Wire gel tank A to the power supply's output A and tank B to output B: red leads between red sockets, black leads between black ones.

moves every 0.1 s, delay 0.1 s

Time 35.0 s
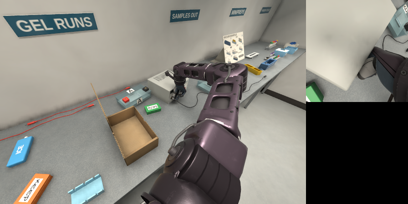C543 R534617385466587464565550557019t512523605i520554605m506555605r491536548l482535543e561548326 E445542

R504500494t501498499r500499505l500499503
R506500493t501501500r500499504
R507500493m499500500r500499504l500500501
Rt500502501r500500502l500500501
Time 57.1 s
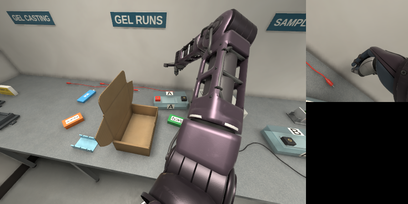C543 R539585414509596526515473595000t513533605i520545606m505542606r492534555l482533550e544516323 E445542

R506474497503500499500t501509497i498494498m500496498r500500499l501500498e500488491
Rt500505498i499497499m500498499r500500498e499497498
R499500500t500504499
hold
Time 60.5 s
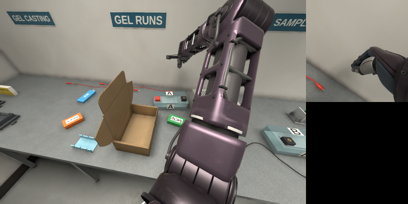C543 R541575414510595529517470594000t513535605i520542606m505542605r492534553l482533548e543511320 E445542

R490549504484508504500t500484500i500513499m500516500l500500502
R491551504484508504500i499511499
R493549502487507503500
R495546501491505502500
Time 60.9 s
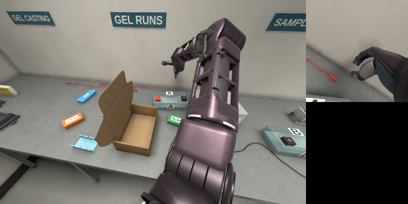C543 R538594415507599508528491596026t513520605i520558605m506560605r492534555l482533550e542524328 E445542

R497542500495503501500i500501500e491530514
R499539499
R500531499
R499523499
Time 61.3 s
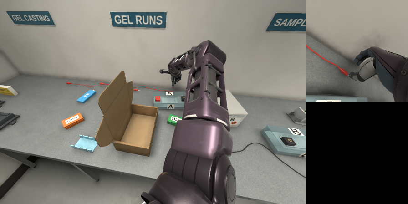C543 R537610415506600498533500594030t513518604i520561605m505561606r492534555l482533550e539536334 E445542

R500512499
hold
hold
R499499498
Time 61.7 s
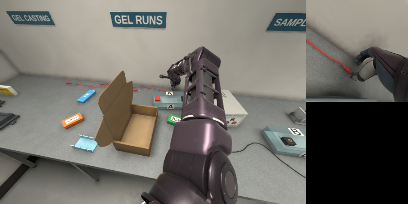C543 R537617415505600498533500595030t513518604i520561605m505561606r492534555l482533550e539540335 E445542

hold
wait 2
R499507498
R499515498
R499521498500500501500
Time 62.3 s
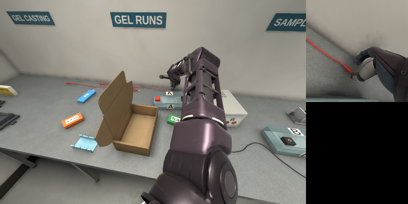C543 R536618415505600498533500595030t513518604i520561605m505561606r492534555l482533550e538540335 E445542

R499521499
R500514498
R500506498
hold
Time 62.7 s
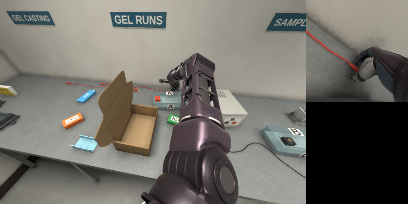C543 R536625415504600499533500595030t512518604i520561605m505561606r492534555l482533550e537545337 E445542

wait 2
Rt500505500i500496500m500494500
hold
R500500498i500496500m500494500
Rt500505500i500496500m500494500
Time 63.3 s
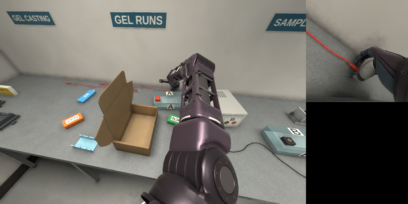C543 R536625415504600499533500595025t512520605i520559605m505556606r492534555l482533550e537545337 E445542

Ri500496500m500494500
Rt500505500i500496500m500494500
Rt500505500i500495500m500494500
Rt500506500i500496500m500494500
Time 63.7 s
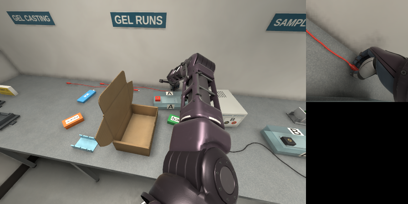C543 R536625415504600499533500595015t512524605i520554605m505549606r492534555l482533550e537545337 E445542

Rt500502499i500495500m500499499
Rt500501499i500495500
Ri500495500
hold
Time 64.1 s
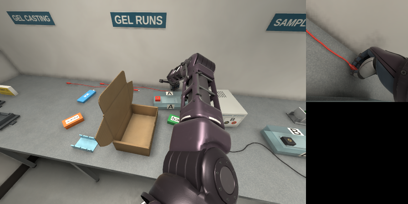C543 R536625415504600498533500595011t512524605i520548605m506547606r492534555l482533550e537545337 E445542

Rt501506499i500499499m500497499
Rt501511497i499497498m499495498r500500498l500500498
Rt502514496i499495498m499494497l501500498
Rr500500497l501500498
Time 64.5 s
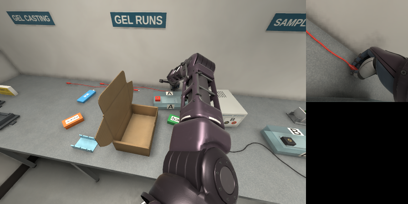C543 R536625415504600499533500594009t512525604i520547605m505547605r492534555l482533550e537545337 E445542

Rl501500498
Rr500500498
Rr500500498l500500498
hold
Rr500500498l500500498
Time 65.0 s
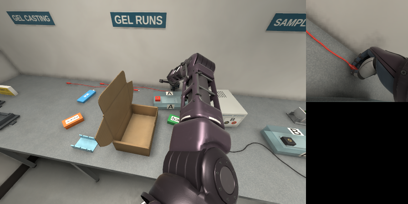C543 R536625415504600499533500595008t512526604i520547605m505547605r492534551l482533546e537545337 E445542

hold
Rt501512497r500501498l500501498
hold
R500499498
R500494498
R500486499i498494498r500501499l500501499
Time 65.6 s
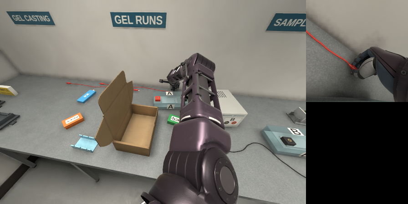C543 R536625415504600499533500595008t512526604i520547605m505547605r492534548l482534544e537545337 E445542

R499473499
R499465498e507481494
R500472498e503484495
Re500493498
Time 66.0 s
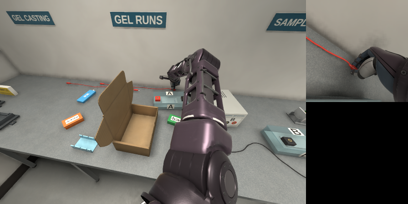C543 R536617415504600499533500595008t512526604i519547606m505547605r492535547l482535543e539540335 E445542

hold
R499500499
hold
hold
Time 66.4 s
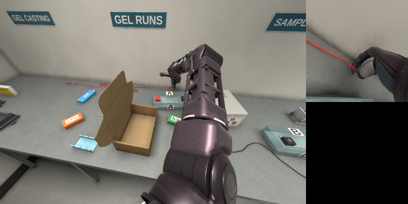C543 R536614415504600498533500595008t512526604i519547606m505547605r492535547l482535543e539538334 E445542

hold
R500487498501500499500
R500474498502499499500
R501456497505497498500
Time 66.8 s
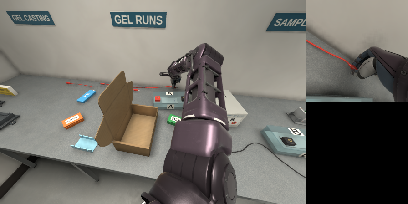C543 R536612415505600499533499595008t512526604i519547606m505547605r492535547l482535543e539537334 E445542

R502445496506496497500
R504438496507497497500t500512496m500495498r499501499
R506436496507497497500e508467480
R510437496506497497500e509470479
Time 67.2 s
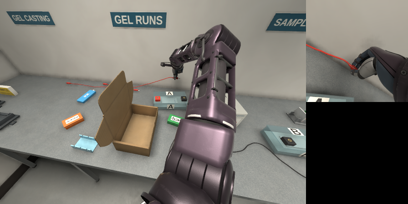C543 R538592414508599507529491595008t512526604i519547606m505547605r492536547l482535543e542525329 E445542

R513438495506496497500e512474479
R518440494506497497500e516479478
R521442493506497497500e517483478
R524442493506497497500e518487479
